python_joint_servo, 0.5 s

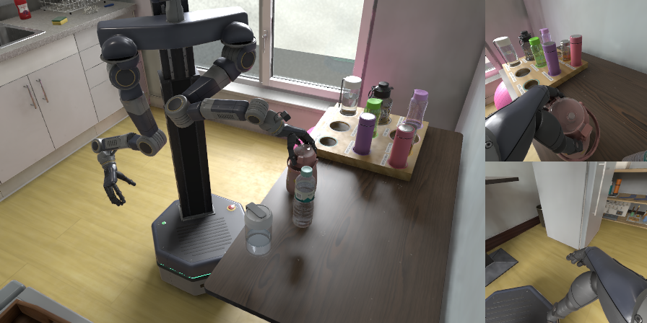R joints 85 -7 46 72 34 -110 -93, 62 -302 607, 27 54 -80, 89 -45 0, 96, tips 15 -12 123, 21 106 124, 4 106 125, -13 107 122, -28 104 102. L joints -66 62 93 115 -88 -59 80, 424 338 896, 47 19 -86, 37 -93 0, 81, tips 16 1 124, 21 -94 125, 4 -96 125, -13 -91 121, -28 -90 109. Torso joints 534. Base. Camera 1432 -163 1692, -78 21 -59, 29 96 -3
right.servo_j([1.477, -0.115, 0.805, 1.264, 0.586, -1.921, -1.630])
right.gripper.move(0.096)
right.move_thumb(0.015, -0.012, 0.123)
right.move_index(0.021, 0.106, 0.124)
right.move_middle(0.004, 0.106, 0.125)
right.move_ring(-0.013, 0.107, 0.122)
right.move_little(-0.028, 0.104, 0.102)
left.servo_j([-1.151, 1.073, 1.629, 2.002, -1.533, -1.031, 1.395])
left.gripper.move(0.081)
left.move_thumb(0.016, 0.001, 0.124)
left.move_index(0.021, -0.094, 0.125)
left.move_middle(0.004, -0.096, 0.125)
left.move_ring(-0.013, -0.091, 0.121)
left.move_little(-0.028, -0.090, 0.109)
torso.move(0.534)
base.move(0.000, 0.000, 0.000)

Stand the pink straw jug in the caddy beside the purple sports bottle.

right.servo_j([1.478, -0.114, 0.807, 1.262, 0.585, -1.922, -1.632])
left.servo_j([-1.015, 1.212, 1.448, 2.073, -1.601, -1.087, 1.170])
left.gripper.move(0.066)
left.move_thumb(0.017, -0.037, 0.121)
left.move_index(0.020, -0.074, 0.125)
left.move_middle(0.004, -0.086, 0.125)
left.move_ring(-0.012, -0.087, 0.121)
left.move_little(-0.028, -0.091, 0.109)
